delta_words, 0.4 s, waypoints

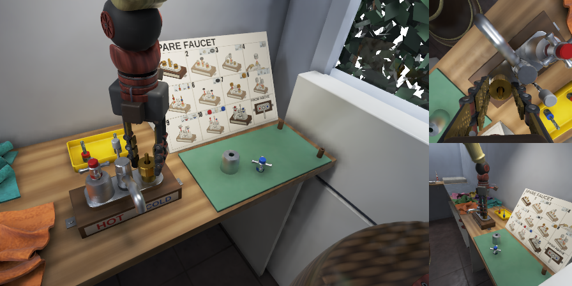R -112 382 406, 0 100 1, -99 0 13, 40. Camera 1350, 5 62 78, 100 -9 0

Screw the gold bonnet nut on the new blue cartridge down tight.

R near 1 cw 51 close 10
